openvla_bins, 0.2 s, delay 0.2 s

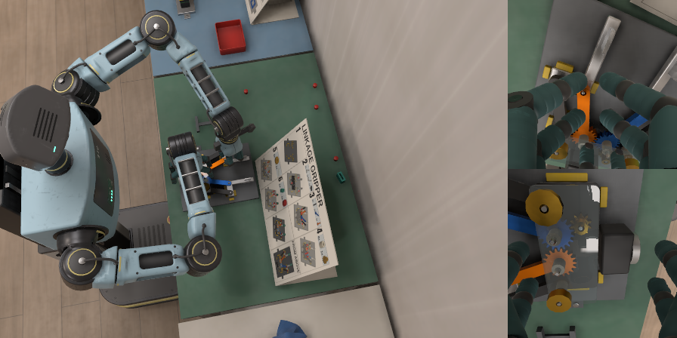R -198 12 1393, -2 34 94, -98 17 -8, 103, tips 19 -60 131, 19 59 131, -19 60 131, -19 -59 131. L -80 -45 1416, -3 39 92, 51 80 -32, 9, tips 19 13 130, 19 -12 130, -19 -14 130, -19 15 130. Base. Camera 1371, -2 -37 -93

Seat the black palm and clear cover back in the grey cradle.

122 129 128 127 130 128 236 128 128 128 128 128 128 128 128 128 128 128 128 132 135 130 130 131 128 26 128 134 131 128 120 131 128 120 131 128 134 131 128 128 128
